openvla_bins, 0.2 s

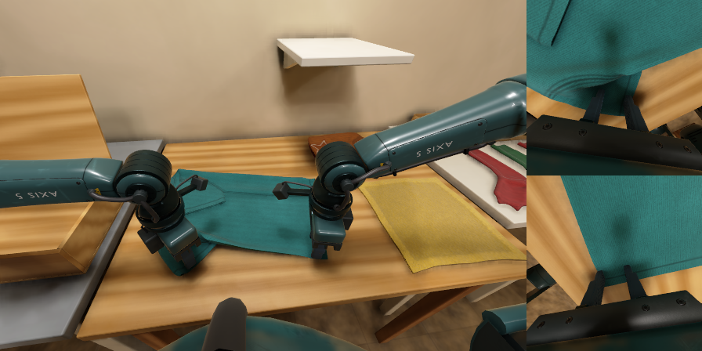R 113 146 434, 1 76 65, 11 -65 75, 35. L -164 163 415, 0 77 64, 73 43 -52, 35. Base. Head -8 40. Camera 1187, 0 -76 -64

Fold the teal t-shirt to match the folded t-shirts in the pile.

128 130 129 128 128 128 82 128 129 129 128 128 128 81 128 128 128 128 128
